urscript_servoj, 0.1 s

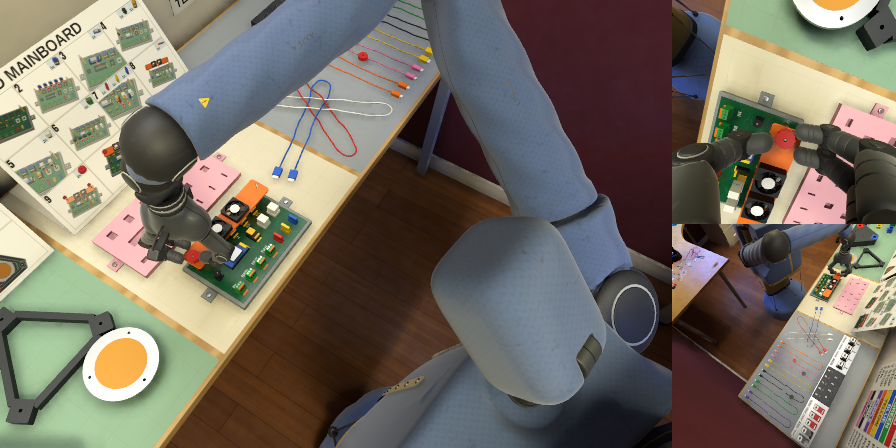R joints 126 2 -98 108 -72 32 158, 550 210 806, -1 -1 -100, 77 64 -1, 24, tips 0 -24 159, 15 22 160, -15 22 160. Torso joints 320. Base. Camera 72 258 1618, 41 -31 -85, -57 -82 3
servoj([2.1910, 0.0351, -1.7159, 1.8833, -1.2541, 0.5556, 2.7654])
rq_move(215)
set_thumb([0.000, -0.024, 0.159])
set_index([0.015, 0.022, 0.160])
set_middle([-0.015, 0.022, 0.160])
set_torso([0.320])
set_base([0.000, 0.000, 0.0000])

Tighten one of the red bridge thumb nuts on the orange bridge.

servoj([2.2151, 0.0377, -1.7447, 1.8885, -1.2097, 0.5696, 2.4667])
rq_move(217)
set_index([0.015, 0.021, 0.160])
set_base([0.000, 0.000, 0.0002])
